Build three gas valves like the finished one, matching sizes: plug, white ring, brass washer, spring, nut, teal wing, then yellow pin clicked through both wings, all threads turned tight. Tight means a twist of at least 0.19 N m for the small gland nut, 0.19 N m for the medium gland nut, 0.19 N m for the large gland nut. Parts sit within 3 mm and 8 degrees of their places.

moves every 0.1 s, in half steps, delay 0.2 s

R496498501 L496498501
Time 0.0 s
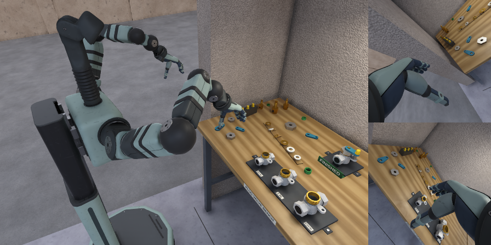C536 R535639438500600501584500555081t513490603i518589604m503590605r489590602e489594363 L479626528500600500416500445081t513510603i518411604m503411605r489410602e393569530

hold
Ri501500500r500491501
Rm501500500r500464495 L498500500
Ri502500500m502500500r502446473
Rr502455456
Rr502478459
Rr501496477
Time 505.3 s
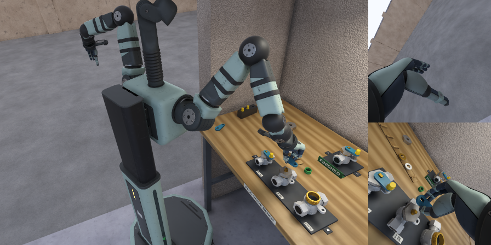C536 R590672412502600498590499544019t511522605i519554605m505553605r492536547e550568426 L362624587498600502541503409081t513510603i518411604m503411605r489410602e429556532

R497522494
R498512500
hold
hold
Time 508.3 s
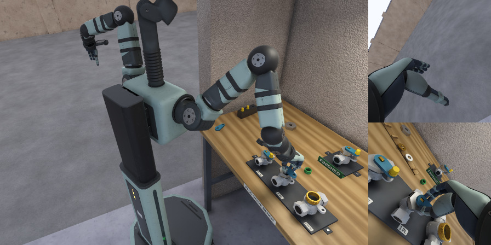C536 R590679410502600499591499541019t511522605i519554605m505553606r492536547e554573421 L362624586498600502541503409081t513510603i518411604m503411605r489410602e429556532

hold
R496498501
hold
hold
R498504500502500500500t502517495i499492498m500491496
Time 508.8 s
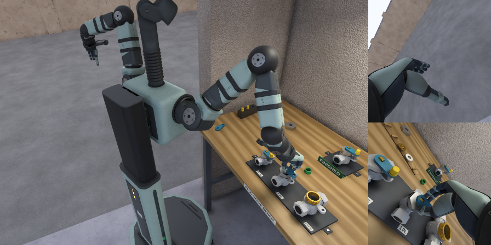C536 R590679410502600499591499541019t512522605i519554605m505553606r492536547e554572421 L362624586498600502541503409081t513510603i518411604m503411605r489410602e429556532

R498508500504500499500
R498508500t502518495
hold
hold
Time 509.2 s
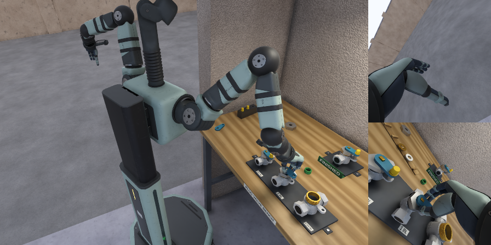C536 R590680410502600500591498541019t512522605i519554605m505553605r492536547e554574419 L362624586498600502541503409081t513510603i518411604m503411605r489410602e429556532

hold
hold
hold
Rt501509498i500496499m500495498
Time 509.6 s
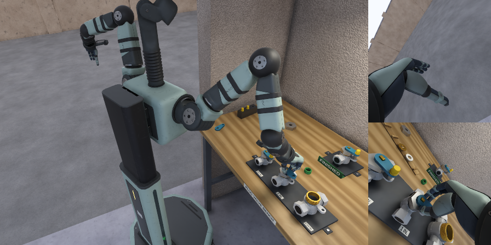C536 R590680410502600500591498541019t511522605i519554605m505553605r492536547e554574419 L362624586498600502541503409081t513510603i518411604m503411605r489410602e429556532

Rt499500500i500500501m500499500
Rt500499500i500501500m500501500
hold
R498500498t501500500i500501500m500501500
Rt501499500i500501500m500501500
Rt501495500i500506500m500505500
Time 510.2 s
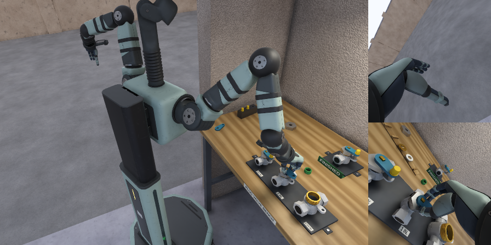C536 R590680410502600500591498541023t511520605i519555606m505554606r492536547e554574419 L362624586498600502541503409081t513510603i518411604m503411605r489410602e429556532

Rt501494499i500506499m500508499r500499504
Rt501497500
Rt501500500m500504500r500499504
Rm500501500r500499504
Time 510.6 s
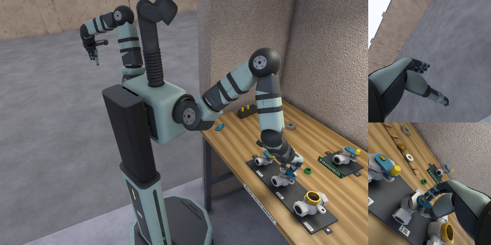C536 R590680410502600500591498541034t512515604i519561605m505561605r492536550e555574419 L362624587498600502541503409081t513510603i518411604m503411605r489410602e429556532

Rr500499504
R498484502500498500500
R497454507r500499502e477474534
R495442533500494500500t500504500i500498500m500497500e472468563
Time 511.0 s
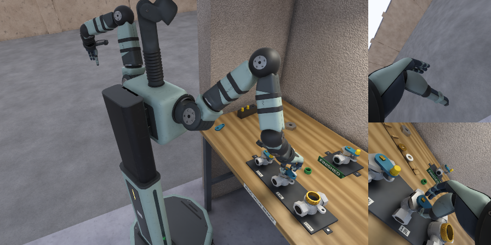C536 R590680410502600500591498541033t513516605i520562605m505562605r492534554e554573420 L362624586498600502541503409081t513510603i518411604m503411605r489410602e429556532

R494452578500486500500t500505500i500496500m500495500e473474583
R497472610500480500500t500505500
R501488621500478500500t500501500i500501500m500500501
R499496622500478500500t500505499i500498500m500498500
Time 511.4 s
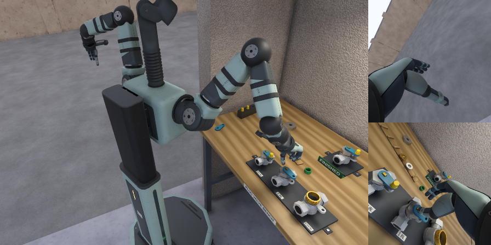C536 R589670421502600500588498548027t513520605i520560605m505559605r492534555e548567436 L362624586498600502541503409081t513510603i518411604m503411605r489410602e429556532

R494500618500478500500t500501500i500499500m500499500
R490502617500478498500t500503499i500499500m500498499
R486502618500478498500t500508498i500497499m500495498r500500499
R482504618500478500500t500499500i500499500m500499500r500500501e457520588
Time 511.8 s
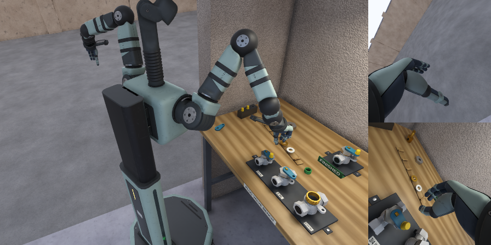C536 R588670448501600500579499561022t513523604i520558605m505557605r492534555e542568455 L362624587498600502541503409081t513510603i518411604m503411605r489410602e429556532

R483506620500478500500m500501501e454522582
R482510618502478500500r500500501e459510549
R484510618502478500500e472494513
R488510617500478500500e485488492
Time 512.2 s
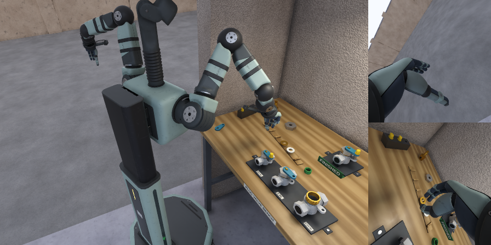C536 R583672477501600500566500575021t513523604i520557605m505557605r492534556e533571470 L362625587498600502541502409081t513510603i518411604m503411605r489410602e429556532

R492508617500478500500e499496494
R491510619502478500500e509508505
R491512621502478500500e516516512
R491514619500478500500e514528526
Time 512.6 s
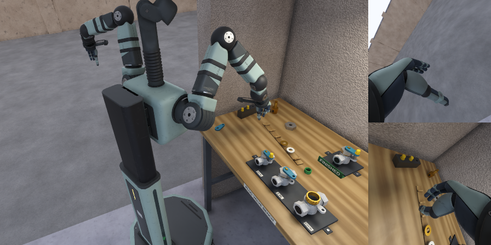C536 R581674500501600500555500584022t513522604i520557605m505557606r492534556e531570470 L362624587498600502541502409081t513510603i518411604m503411605r489410602e428556532

R491516619500478500500e520534527
R489516611500478500500e521538529
R491514599502482500500e517540532
R493514582502484500500e515538530
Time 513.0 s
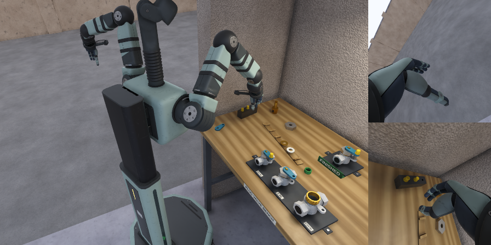C536 R578678529500600500539500592022t513522604i520557605m505557606r492534556e535577475 L362625587498600502541502409081t513510603i518411604m503411605r489410602e428556532

R494512562500488500500e521532517
R496512539500492500500e519524507
R499514520e513522508
R500512510502498500500e507516507
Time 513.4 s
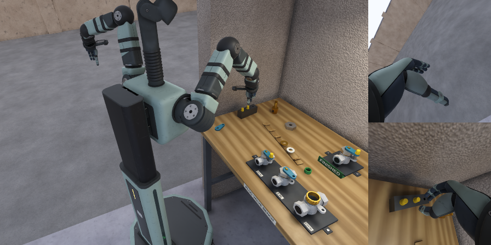C536 R577681542500600500531500595022t513522604i520557605m505557606r492534556e539584480 L362625587498600502541502409081t513510603i518411604m503411605r489410602e428556532

hold
hold
hold
hold
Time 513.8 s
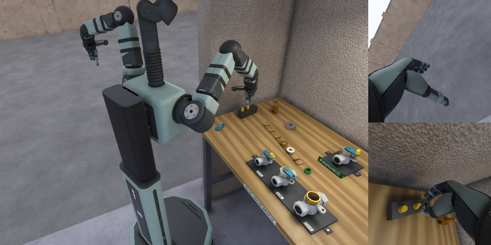C536 R577683545500600500529500596022t513522604i520557605m505557606r492534556e540586480 L362624587498600502541502409081t513510603i518411604m503411605r489410602e428556532

hold
R503500495
hold
R501498496
R499498496
hold
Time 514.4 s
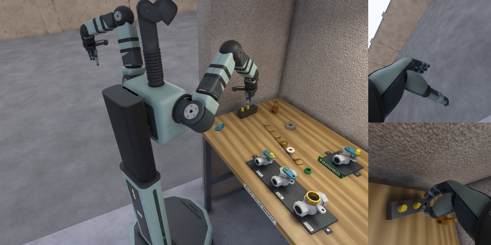C536 R577683544500600501529499596022t513522604i520557605m505557606r492534556e540586480 L362624587498600502541502409081t513510603i518411604m503411605r489410602e428556532

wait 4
R497504494
R497512492498500498500
R499520492
R499524496500500500500
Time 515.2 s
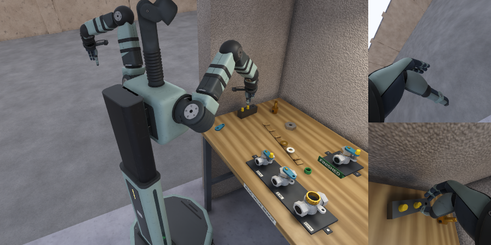C536 R577684544500600500529500596022t513522604i520557605m505557606r492534556e540586481 L362624587498600502541502409081t513510603i518411604m503411605r489410602e428556532

R500526498
R502524498t500502500m500498499
R501516496t500505500i500496500m500494499
R499506496m500495500
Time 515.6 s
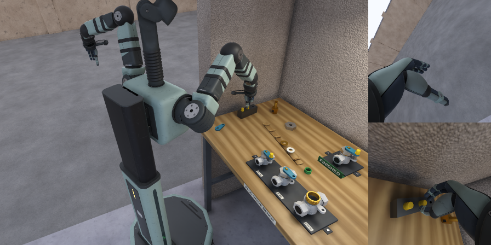C536 R577690544500600500529500596022t513522604i520557605m505557605r492534556e541589482 L362624587498600502541502409081t513510603i518411604m503411605r489410602e428556532

Rt500504500i500496500m500496500
Rt500504500i500496500m500496500
Ri500496500m500495500
Rt500503500i500496500m500499500
